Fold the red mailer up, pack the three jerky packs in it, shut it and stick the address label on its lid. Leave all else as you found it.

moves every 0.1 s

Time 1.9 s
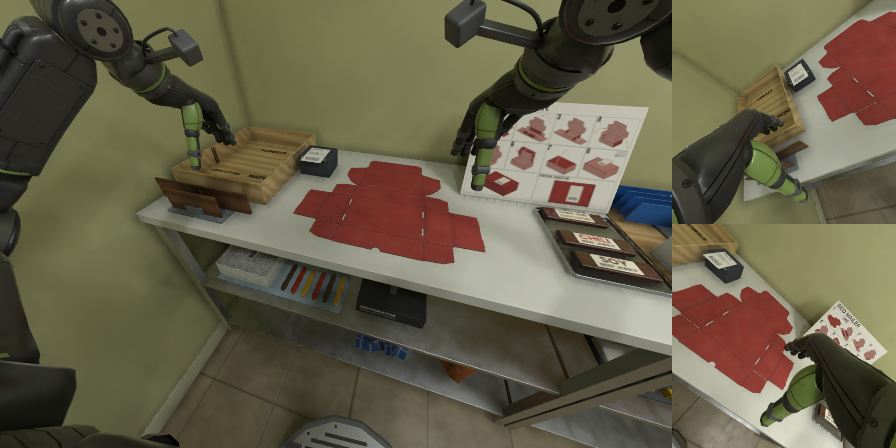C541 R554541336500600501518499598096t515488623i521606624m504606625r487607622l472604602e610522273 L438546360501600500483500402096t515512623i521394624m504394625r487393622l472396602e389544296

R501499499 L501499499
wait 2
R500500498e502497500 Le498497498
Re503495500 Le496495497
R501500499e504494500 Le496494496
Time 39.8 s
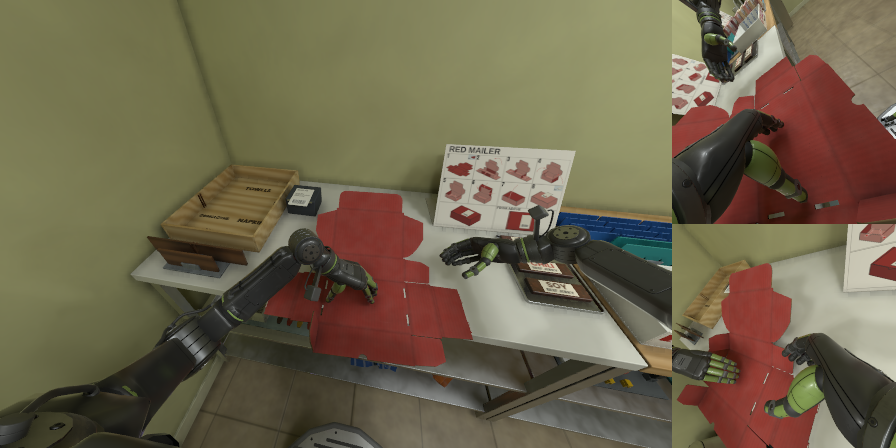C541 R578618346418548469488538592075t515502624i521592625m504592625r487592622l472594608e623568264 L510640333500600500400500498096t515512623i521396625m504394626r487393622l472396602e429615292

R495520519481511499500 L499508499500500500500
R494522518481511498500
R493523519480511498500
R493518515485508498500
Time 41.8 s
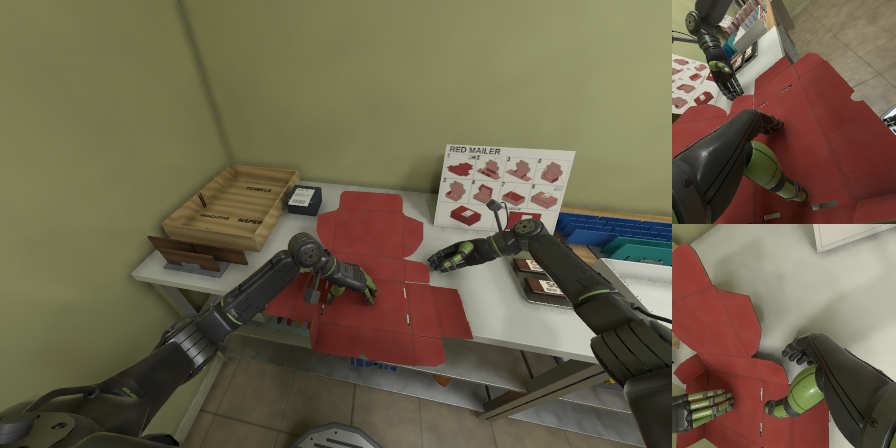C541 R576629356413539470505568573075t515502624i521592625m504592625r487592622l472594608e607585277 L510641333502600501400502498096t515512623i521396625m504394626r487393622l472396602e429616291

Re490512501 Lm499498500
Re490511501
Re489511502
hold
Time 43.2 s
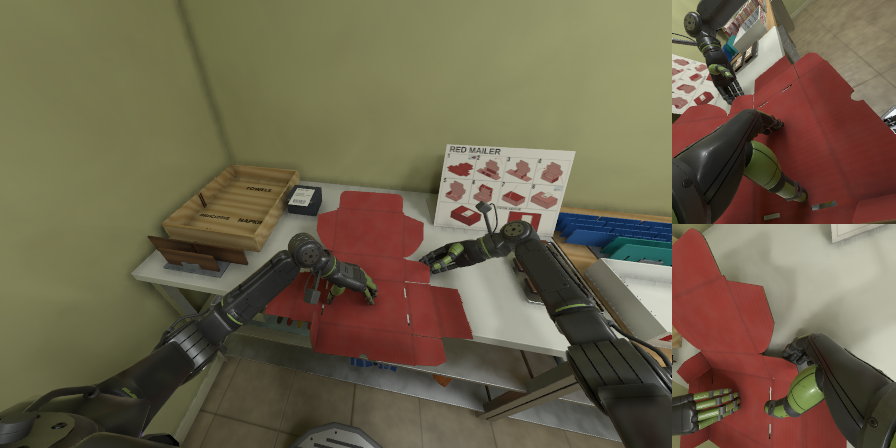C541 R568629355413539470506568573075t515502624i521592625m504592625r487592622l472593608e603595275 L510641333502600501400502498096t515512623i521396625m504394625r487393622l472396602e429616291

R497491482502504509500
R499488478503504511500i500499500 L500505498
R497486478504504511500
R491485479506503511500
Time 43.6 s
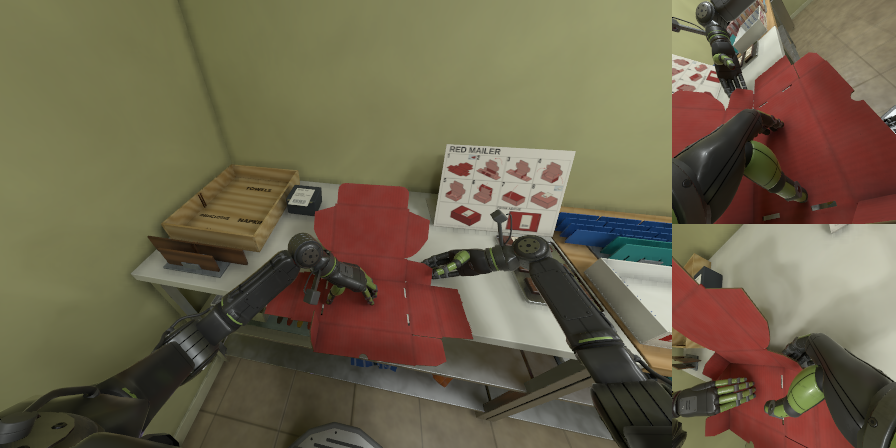C541 R566625347406527478501565576076t515502624i521593625m504592625r487592622l472593608e608601262 L510641333502600501400502498096t515512623i521396625m504394625r487393622l472396602e429616291

R485486482509502509500i500498500 Lt500499500m499497501
R482490487513502504500
R482495491515502499500 Lt500498500
R483498493514502497500 Lt501497500
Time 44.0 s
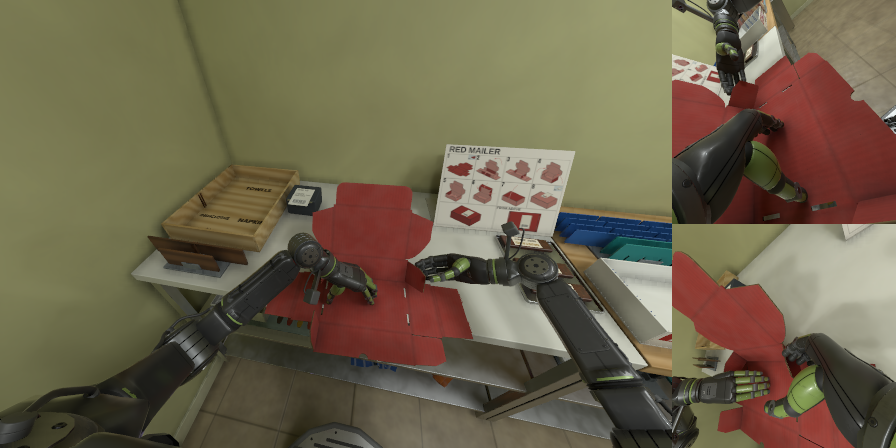C541 R559621342404524486500551586075t515502624i521592625m504592625r487592622l472593608e609607251 L510641333502600501400502498096t515512622i521396625m504394625r487393622l472396602e429616291

R482499495513502496500 Lt501496500m499496500
R481499499510502494500 Lt501497501
R480500502506502492500
R480501503503501490500i500501500
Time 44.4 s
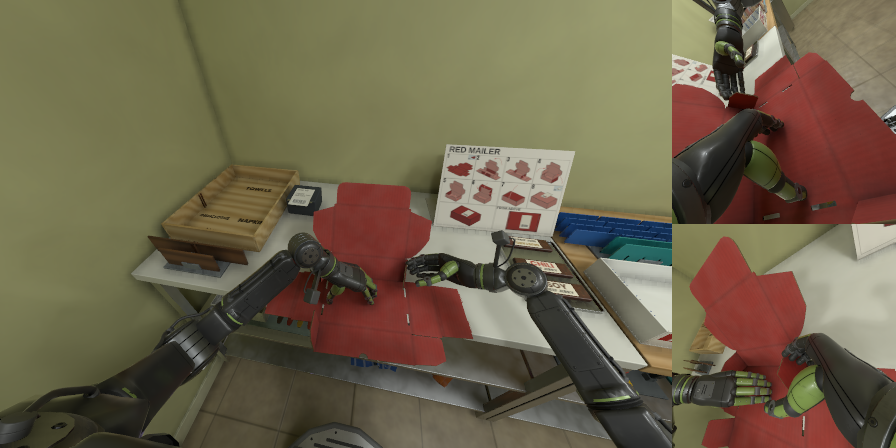C541 R552621342407535493507537593075t515502624i521591625m504592625r487592622l472593608e608610248 L510641333502600501400502498096t516510623i521396625m504394625r487393622l472396602e429616291

R480502503502501489500
R482503505500502490500m500500501 Lt500498500
R483504506498503491500
R484506507498503491500i499498500
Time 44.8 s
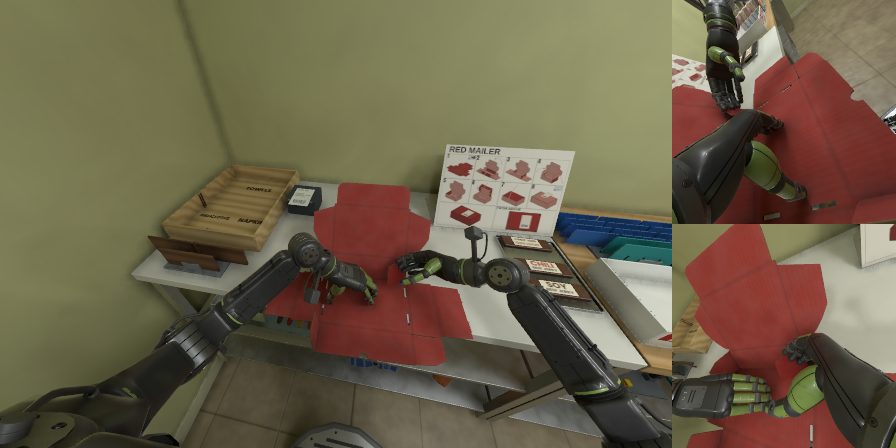C541 R545622344413549497516534593076t515502624i522595625m504591626r487592622l472593608e607609252 L510641333502600501400502498096t516510623i521396625m504394625r487393622l472396602e429616291

R484509508497502492500i499496501m500501500 Lt500497501
R483514512494502493500i499493501m500502500
R485516511494502495500i499490502m500503500 Lm499496500
R496506499501501499500i498492501m500503500
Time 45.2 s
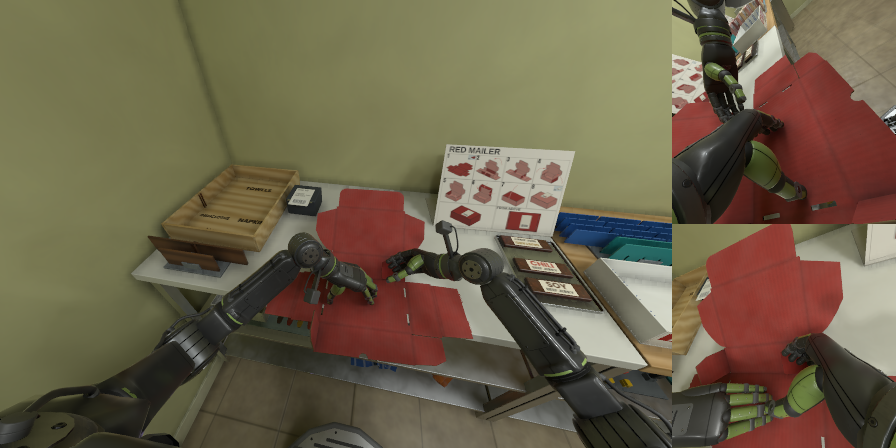C541 R539628349419558497524537590075t515502624i521591626m504592626r487592622l472593608e602610259 L510641333502600501400502498096t515509623i521396625m504394625r487393622l472396602e429616291

R509491486509499503500i500499500m500501500 Lt500498500
R517487480513497505500i500502499 Lt500499500
R520489481513495505500r500501500
R526495485512492504500i500502500m500499500
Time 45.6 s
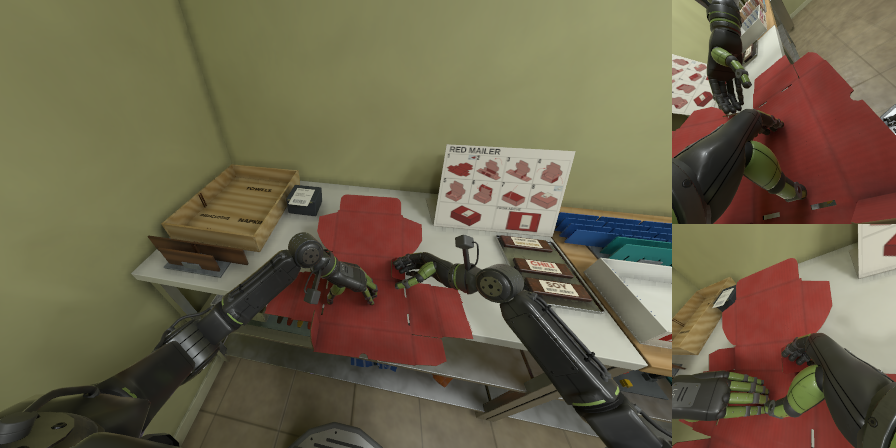C541 R544624342416554503518523596075t515502624i521591625m504593626r487592622l472593608e608610248 L510641333502600501400502498096t515509623i521396625m504393625r487393622l472396602e429616291

R532499489511490504500 Lm499496501
R537501491510489503500
R536501491511487502500t500508500i500492500m500493500r500493500l500494502
R525500489513484498500t500513500i500489500m500488500r500488500l500489502
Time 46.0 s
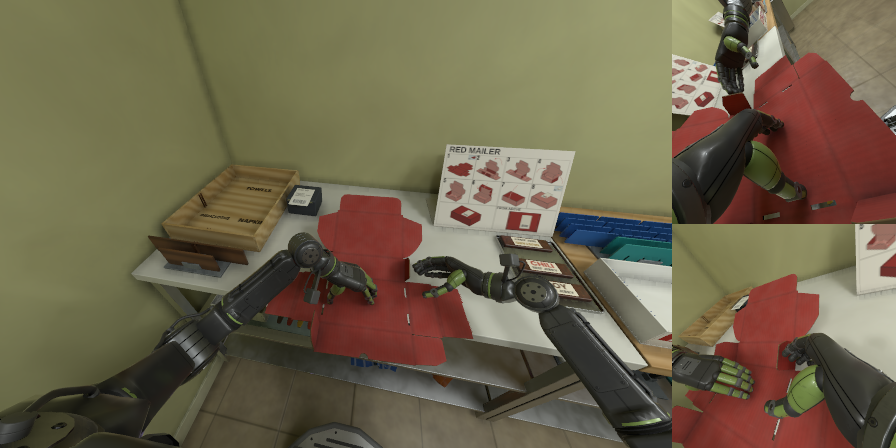C541 R559624338413550497501508600072t515503624i521590626m504590626r487591622l472592608e613608240 L510641333502600501400502498096t515509623i521396625m504394626r487393622l472396602e429616291

R513499487516482494500t500512500i500489500m500488500r500488500l500488501
R507498485517481492500t500511500i500488500m500488500r500488500l500489500
R507499484517481492500t500510500i500488500m500488500r500488500l500491499
R507500483517482493500t500509500i500495500m500494500r500495500l500496500 Lm499496499
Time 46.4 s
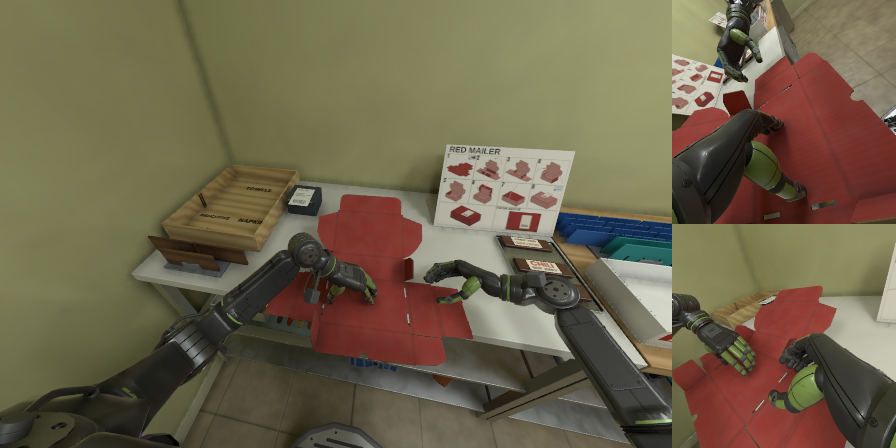C541 R564624331421561487473485595040t515518624i521574626m504574626r487574622l473576609e613608240 L510641333502600501400502498096t515509623i521396625m504394626r487393622l472396602e429616291

R507500482518483493500t500502500i500495500m500496500r500496500l500496500
R506500481518485493500t500503500r500498500l500497500
R505500480518486494500t500503499i500496499m500497499
R504501479518487494500t501512497i500493498m500496498
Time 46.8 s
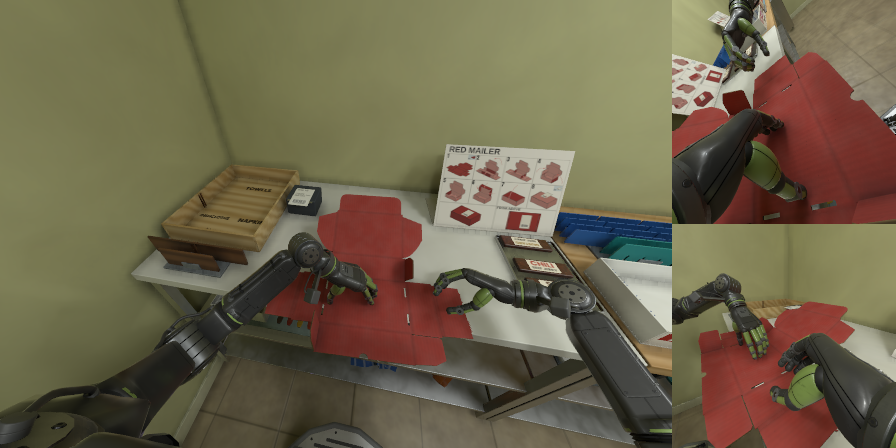C541 R567625324430570488453467582032t515523624i521569626m504570626r487570622l472572609e613608237 L510641333502600501400502498096t516509623i521396625m504393625r487393622l472396602e429616291

R504503478518490495500t500501500i500501500m500500499
R504506475519493497500i500502501m500501501
R503511471521496499500m500502501
R502515469522498501500
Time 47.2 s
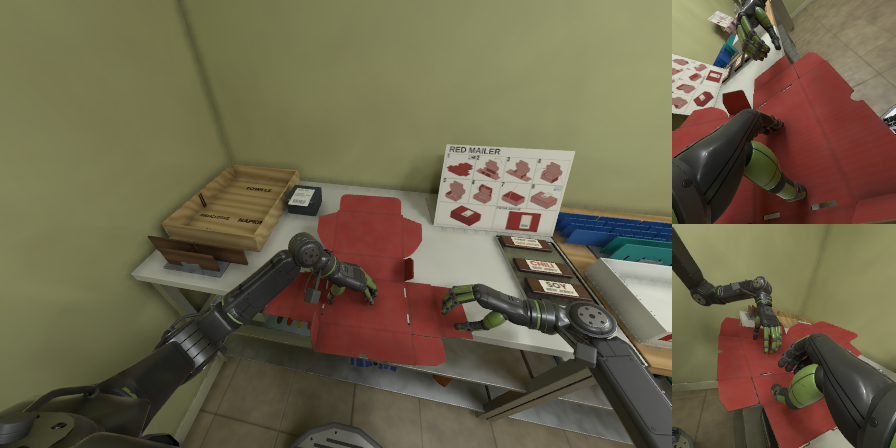C541 R570628313436577503440447560029t515525624i521569625m504569625r487570622l472572609e612611225 L510641333502600501400502498096t516509623i521396625m504393625r487393622l472396602e429616291

R501518468522498502500
R501520468522498502500e481511463
R501519470520499502500
R500511482512499501500 Lm499497501
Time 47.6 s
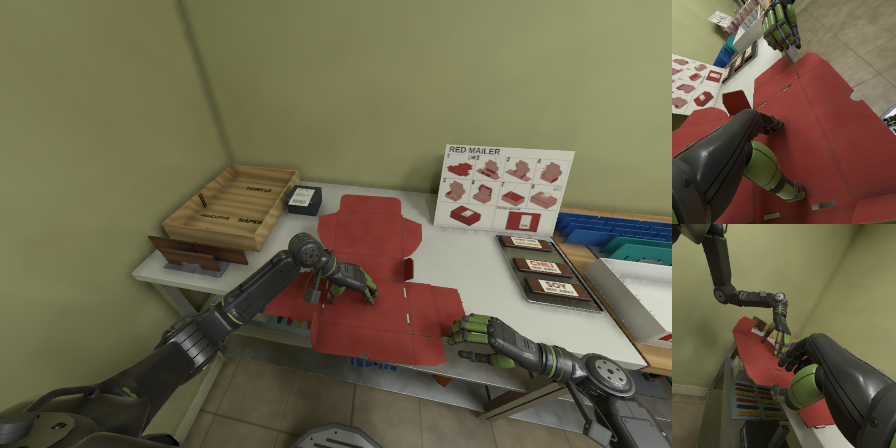C541 R571636300433570526441429538029t515525624i521569626m504569625r487570622l473572609e604616209 L510641333502600501400502498096t515509623i521396625m504393625r487393622l472396602e429616292

hold
Lm500498501
hold
R500500501
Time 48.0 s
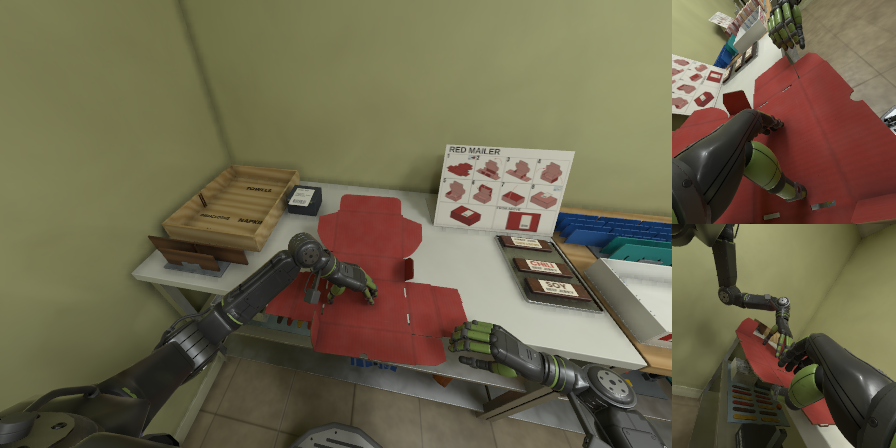C541 R570637299433569528441428535029t515525624i521569626m504569625r487570622l473572609e603617208 L510641333502600501400502498096t515509623i521396625m504393626r487393622l472396602e429616292

hold
hold
Lm500498500
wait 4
Lt501499500
R496507500502500501500
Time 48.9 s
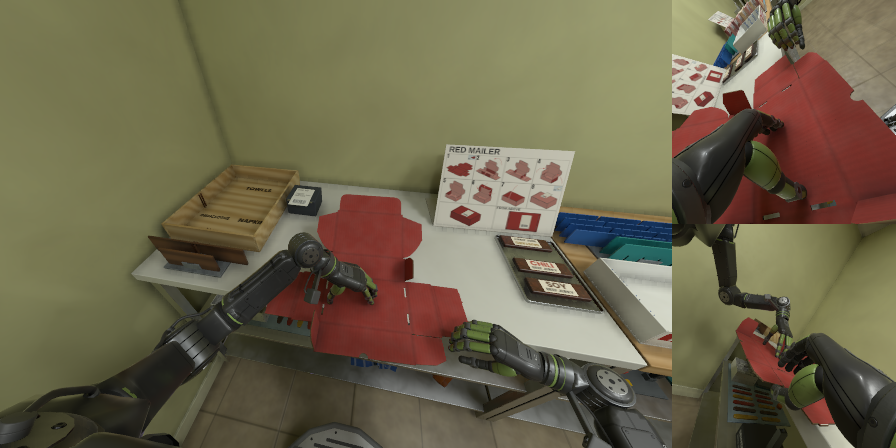C541 R570638299433569528441428535029t515525624i521569626m504569625r487570622l473572609e603617208 L510641334502600501400502498096t515509623i521396625m504393625r487393622l472396602e429616292

R490522502507501502500 L499507499
R480526504509501502500
R470515506
R471501506501500500500
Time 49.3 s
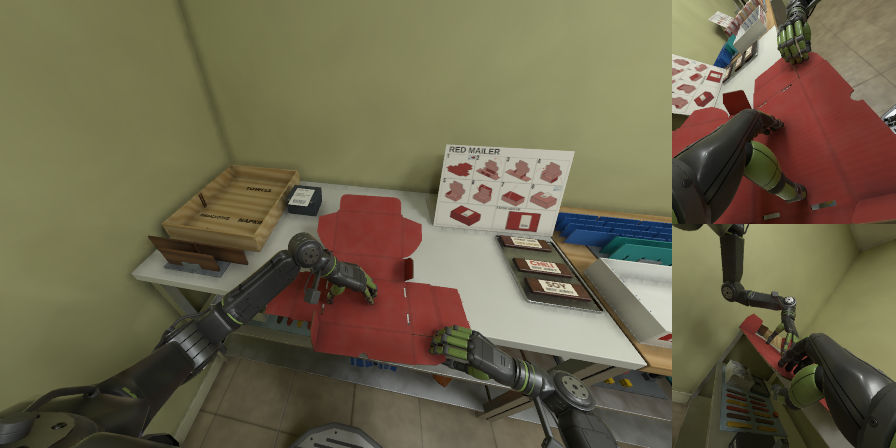C541 R560646301431564534443423529029t515525624i521569626m504569625r487570622l473572609e594622209 L510641334502600501400502498096t516509623i521396625m504393625r487393622l472396602e429616292

R484489504
R495482502 Lm500499501
R499480501
R498480501
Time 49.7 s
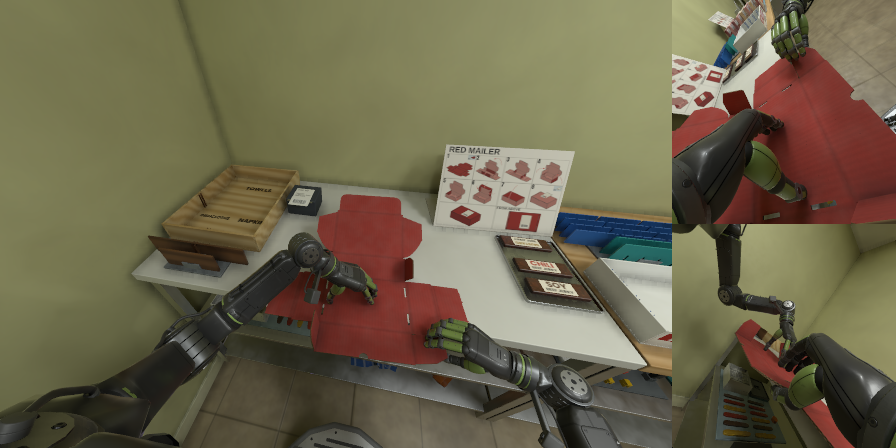C541 R558638302432564534443423529030t515524624i521569626m504569625r487570622l473572609e594622209 L510641334502600501400502498096t516509623i521396625m504393625r487393622l472396602e429616292

R495480501
R492480501e506496498
R489480501
R487483501
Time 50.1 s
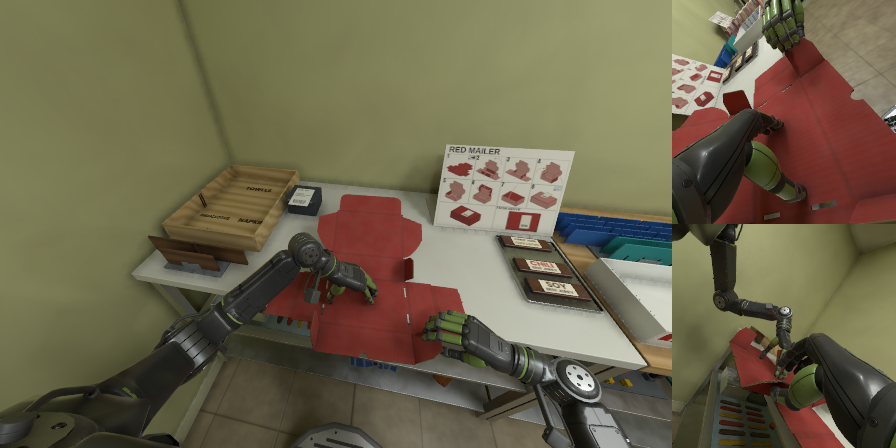C541 R554630302432564535443423529031t515523624i521569626m504569625r487570622l473572609e597621208 L510641334502600501400502498096t516509622i521396625m504393625r487393622l472396602e429616292

R484487502t500502500 Lm500499500
R481490503t500503500
R479492503
R479495503 Lt500499501m499500501
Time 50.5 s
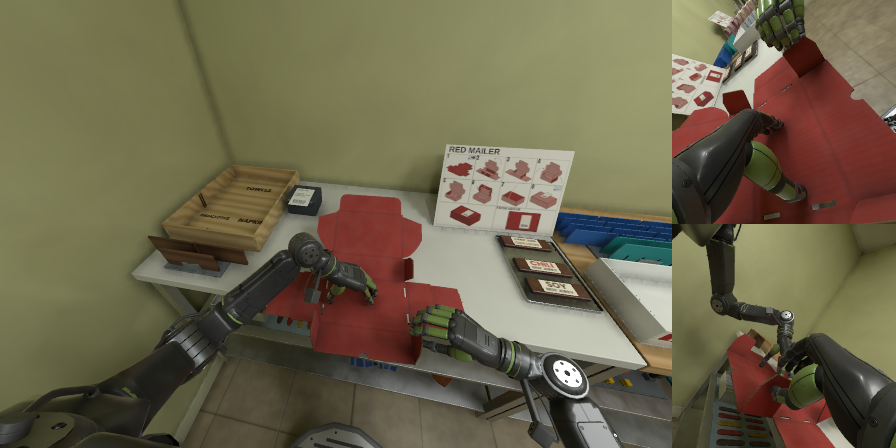C541 R546626303432564534443423529030t514524625i521569626m504569625r487570622l473572609e595622209 L510641334502600501400502498096t516509622i521396625m504393625r487393622l472396602e429616292

R479500503t501503500
R479504502
R479507502
R481509503
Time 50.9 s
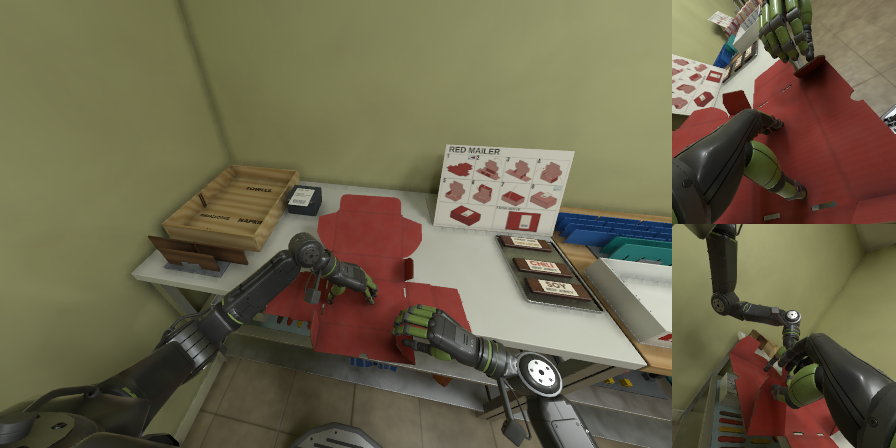C541 R537628304431564535443423529028t515526625i521569626m504569625r487570622l473572609e592624210 L510641334502600501400502498096t516509623i521396625m504394625r487393622l472396602e429616292

R485513503t501501499
R488516502t501500499 L499507499t500499500
R489519501
hold
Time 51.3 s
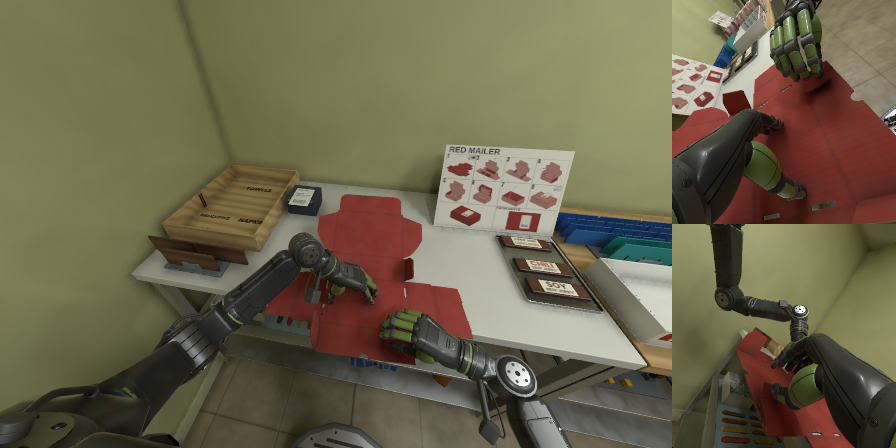C541 R532636305431564535443423529028t516527624i521569626m504569625r487570622l473572609e587626211 L510641334502600501400502498096t515509623i521396625m504394625r487393622l472396602e430616292

R505493499t500498501 Lm500500501
R513479499 Lm500500501
R516477498t500498501
R519481498t500498500
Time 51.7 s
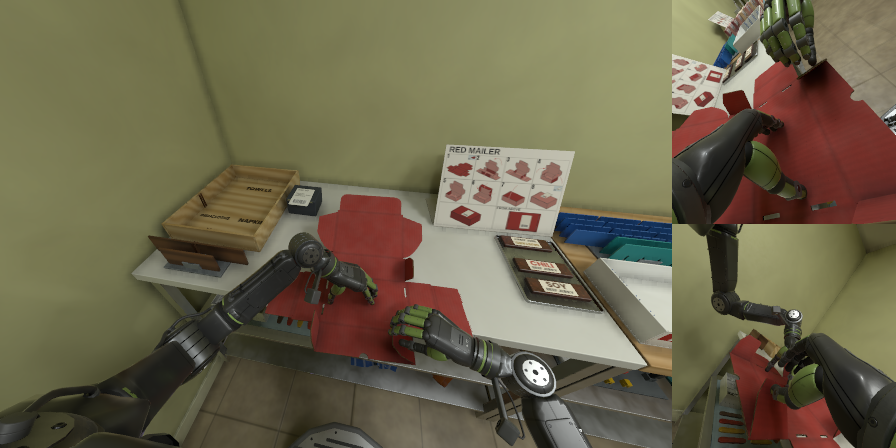C541 R537628304432564535443423529029t515525625i521569626m504569625r487570622l473572609e591625210 L510641334502600501400502498096t516509623i521396625m504393625r487393622l472396602e430616292

R523486497t500499500
R526490497
R529492497
R533496497
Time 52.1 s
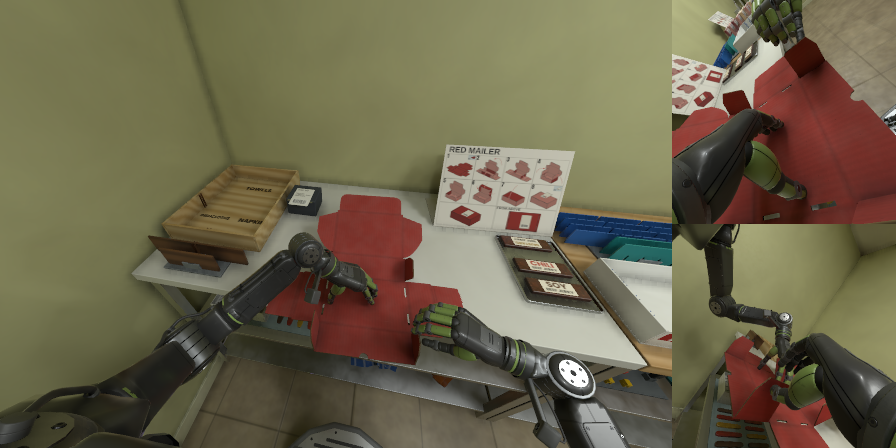C541 R549624303432564535443423529030t515524624i521569626m504569625r487570622l473572609e596621209 L510641334502600501400502498096t516509623i521396625m504393625r487393622l472396602e430616292

R540501495e514489496
R545505494e515489496
R546506494
R537505496 Lm500500501
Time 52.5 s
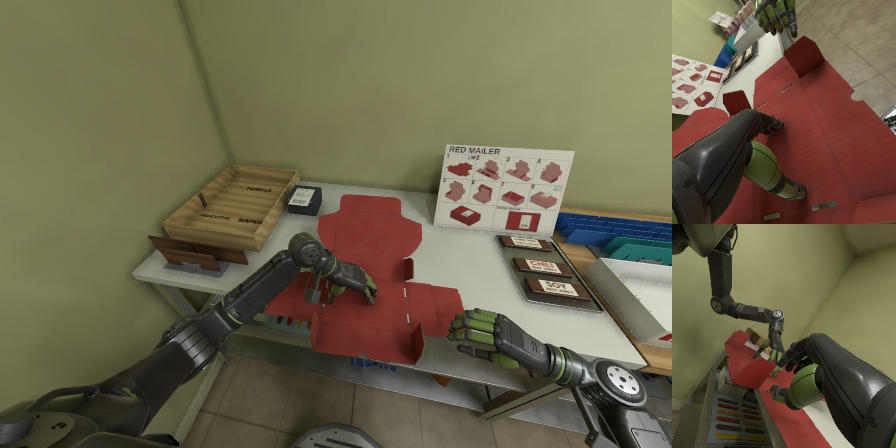C541 R568626300431564535443423529030t515524624i521569626m504569625r487570622l473572609e602617207 L510641334502600501400502498096t516509623i521396625m504394625r487393622l472396602e429616292

R519502498
hold
hold
hold
R499499501
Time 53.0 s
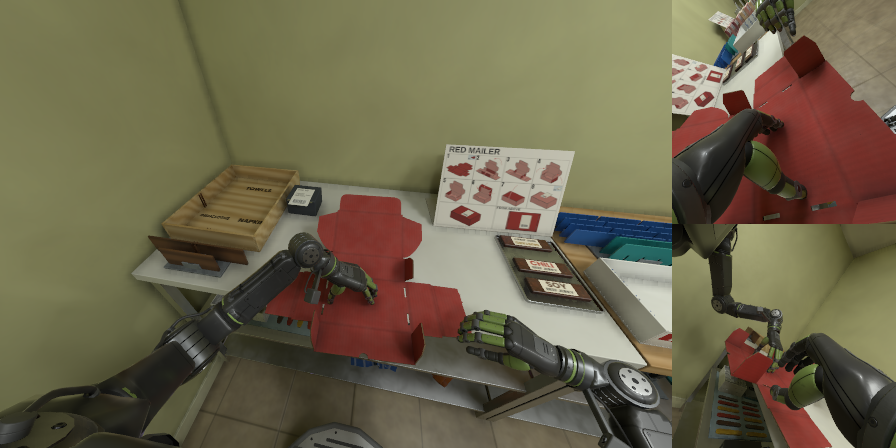C541 R571626300431564535443423529030t515524624i521569626m504569625r487570622l473572609e603616208 L510641334502600501400502498096t516509623i521396625m504394625r487393622l472396602e429616292

R499499502
R499500502
hold
R499500501
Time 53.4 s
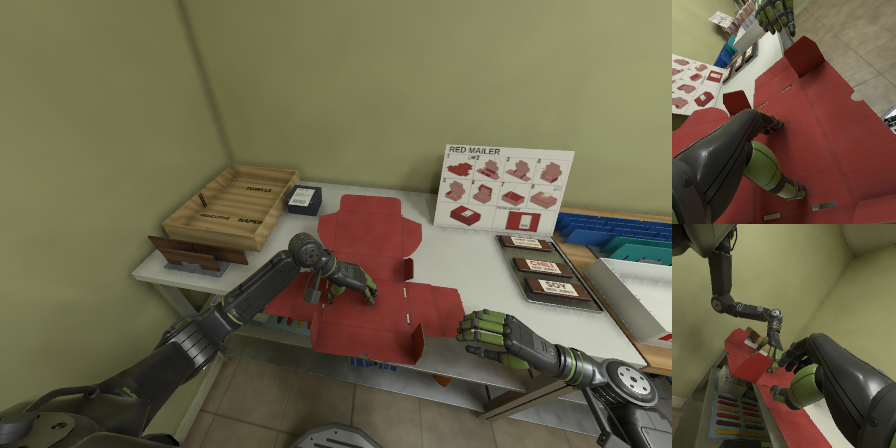C541 R571626300431564535443423529030t515524624i521569626m504569625r487570622l473572609e603616208 L510641334502600501400502498096t516509623i521396625m504394625r487393622l472396602e429616292

hold
hold
hold
R514504505
R528510509
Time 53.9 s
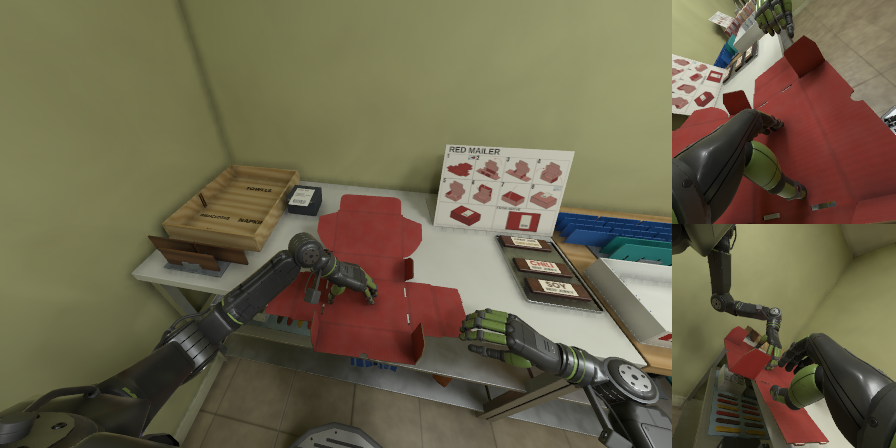C541 R575628302431564535443423529030t515524624i521569626m504569625r487570622l473572609e603616209 L510641334502600501400502497096t515509623i521396625m504393625r487393622l472396602e430616292

R531514512
R526516512
R522517512
R517520512
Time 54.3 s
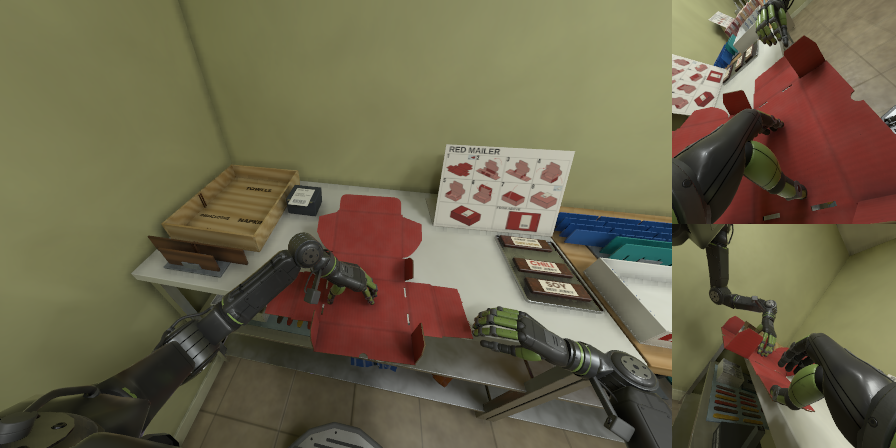C541 R586635307431564534443423529030t515524624i521569626m504569625r487570622l473572609e605616218 L510641334502600501400502497096t516509623i521396625m504394625r487393622l472396602e429616292

R507525514
R496528514
R483520513e492506511 Lm500499501
R474507511
